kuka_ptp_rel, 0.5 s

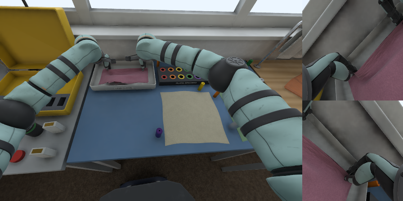R joints 100 30 -78 56 77 -72 82, 742 -53 22, 0 1 -100, 100 -6 0, 1, tips 14 25 105, 18 38 104, 3 39 105. L joints 81 35 -45 67 65 -82 63, 737 130 23, 0 0 -100, -100 6 0, 0, tips 6 -44 99, 17 -35 103, 3 -56 104. Torso joints 115. Base. Head -8 38. Camera 239 -12 441, 55 -11 -83, -13 -99 4

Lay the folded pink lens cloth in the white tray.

R: GRIP(0.0)
L: PTP_REL {A1 0.18, A2 -0.30, A3 -0.01, A4 -1.14, A5 -0.17, A6 0.76, A7 -0.86}
L: GRIP(5.2)
L: SET_thumb({thumb_x -3.9, thumb_y 41.8, thumb_z 18.8})
L: SET_index({index_x 4.5, index_y -36.9, index_z 15.9})
L: SET_middle({middle_x -0.4, middle_y -9.9, middle_z 4.2})
